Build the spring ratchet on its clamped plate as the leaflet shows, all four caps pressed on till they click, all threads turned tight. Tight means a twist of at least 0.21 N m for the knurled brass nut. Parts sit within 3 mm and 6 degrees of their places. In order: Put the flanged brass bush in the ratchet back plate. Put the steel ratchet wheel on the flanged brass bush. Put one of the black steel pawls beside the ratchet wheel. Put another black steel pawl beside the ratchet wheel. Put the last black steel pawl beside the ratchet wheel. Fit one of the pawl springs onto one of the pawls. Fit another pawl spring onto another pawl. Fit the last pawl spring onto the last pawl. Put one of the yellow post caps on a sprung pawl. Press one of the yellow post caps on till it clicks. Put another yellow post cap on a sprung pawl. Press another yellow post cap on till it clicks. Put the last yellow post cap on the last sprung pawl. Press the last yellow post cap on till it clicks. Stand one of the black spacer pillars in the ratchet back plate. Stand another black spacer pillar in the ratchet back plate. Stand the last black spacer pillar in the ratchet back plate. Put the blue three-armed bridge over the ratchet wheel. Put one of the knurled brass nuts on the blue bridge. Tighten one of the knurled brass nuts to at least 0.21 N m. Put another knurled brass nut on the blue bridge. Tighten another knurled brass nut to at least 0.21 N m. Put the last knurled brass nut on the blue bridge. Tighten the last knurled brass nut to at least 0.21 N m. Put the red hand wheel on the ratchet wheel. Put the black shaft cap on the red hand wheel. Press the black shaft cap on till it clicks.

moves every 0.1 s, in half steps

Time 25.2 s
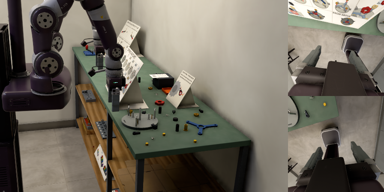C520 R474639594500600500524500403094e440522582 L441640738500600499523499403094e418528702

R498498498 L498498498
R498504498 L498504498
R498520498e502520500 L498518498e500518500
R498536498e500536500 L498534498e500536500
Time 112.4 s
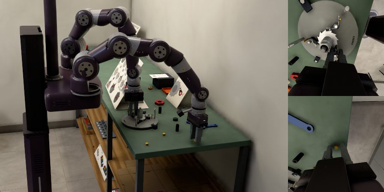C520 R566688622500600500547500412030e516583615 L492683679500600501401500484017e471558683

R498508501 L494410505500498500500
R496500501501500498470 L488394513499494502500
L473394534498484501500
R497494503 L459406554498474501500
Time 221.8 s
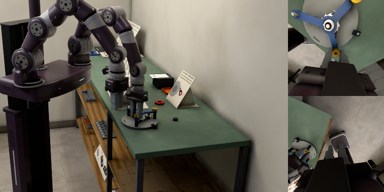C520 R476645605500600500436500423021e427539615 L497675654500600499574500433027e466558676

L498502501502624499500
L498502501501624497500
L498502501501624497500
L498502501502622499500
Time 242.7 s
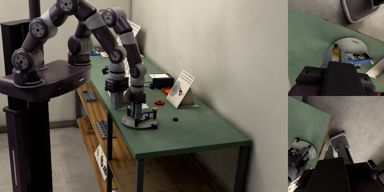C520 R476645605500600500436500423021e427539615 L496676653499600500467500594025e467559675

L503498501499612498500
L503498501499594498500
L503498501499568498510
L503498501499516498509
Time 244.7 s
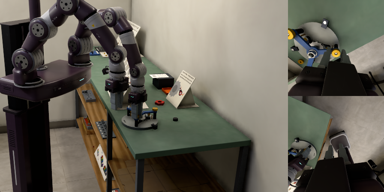C520 R476645605500600500436500423021e427539615 L497676654500600500464500407034e467559675

L498498501498378501500
L498500501498378501500
L498498501498378501500
L498498501500378500500
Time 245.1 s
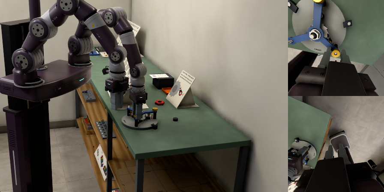C520 R476645605500600500436500423021e427539615 L497676654500600500538500408034e467559675

L498498501500378500500
L497498499498380501500
L498498501497384499485
L498498501500402500500
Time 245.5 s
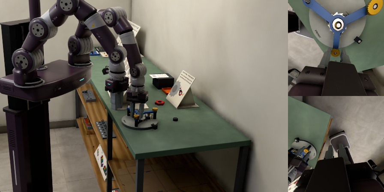C520 R476645605500600500436500423021e427539615 L497676654500600500598500479026e467559675

L500498500499426498500
L500498500499460498500
L500498500499486498500
L500498500500498500490
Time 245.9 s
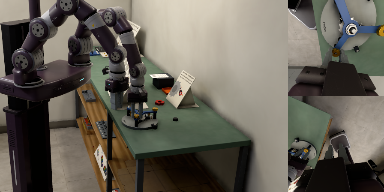C520 R476645605500600500436500423021e427539615 L497676654500600500599500514026e467559675

hold
hold
hold
L502498499500526500500
L502498499500554500500
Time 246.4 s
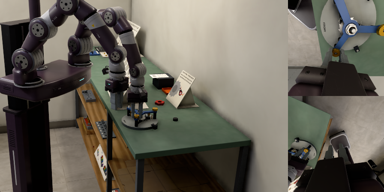C520 R476645605500600500436500423021e427539615 L497676654500600500600500508025e467559675

L502498499500586500500
L502498499500610500500
L502498499499622498500
L500500500501624497500
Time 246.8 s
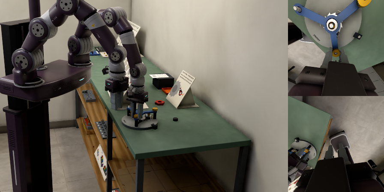C520 R476645605500600500436500423021e428539615 L497676654500600500581500441025e467559675

L500500500501624497500
L500500500501624497500
L500500500501622497500
L500500500501622497500
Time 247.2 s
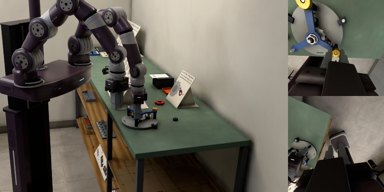C520 R476645605500600500436500423021e427539615 L497676654500600500507500400025e467559675

L500500500502622499500
L500500500502622499500
L500500500501622497500
L501500502501622497500
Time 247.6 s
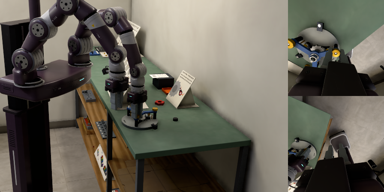C520 R476645605500600500436500423021e427539615 L497676653500600499436499423025e467559675

L501500502501622497500
L501500502501622497500
L501500502501622497500
L501500502501622497500
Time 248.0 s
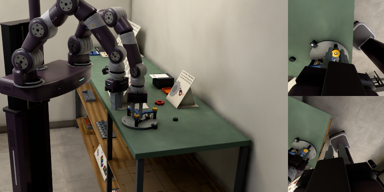C520 R476645605500600500436500423021e427539615 L497676653499600499401499511025e468559675

L501500502500622496500
L501500502501620497500
L503500501501602497500
L500498500501578497490
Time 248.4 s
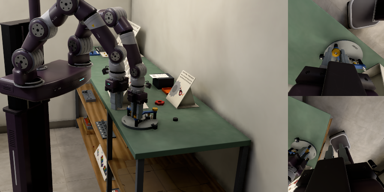C520 R476645605500600500436500423021e428539615 L497676654499600500438500579028e467559675

L500498500499544498490
L499498498499518498490
hold
hold
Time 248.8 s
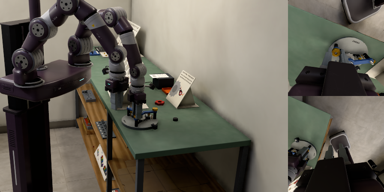C520 R476645605500600500436500423021e427539615 L497676654500600500456500590027e467559675

hold
hold
L497498499500530500500
L497498499500556500500
L497498499500544500500
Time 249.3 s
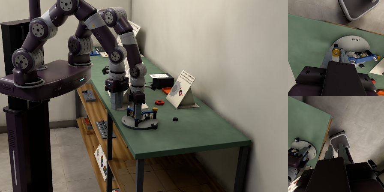C520 R476645605500600500436500423021e427539615 L497676654500600500468500595026e467559675

L498498501500516500500
hold
L500498500499504498490
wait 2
L500498500500500500500
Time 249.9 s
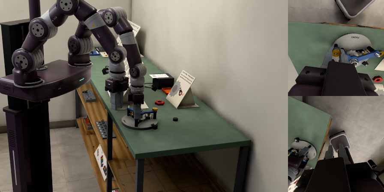C520 R476645605500600500436500423021e427539615 L497676654500600500481500598025e467559675

L499498498500498500510
L499498498500498500508
hold
hold
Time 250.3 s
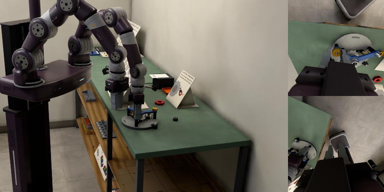C520 R476645605500600500436500423021e427539615 L497676653500600500480500598033e467559675

L496492502
L497464504
L501434506500494500536
L511420521500470500500
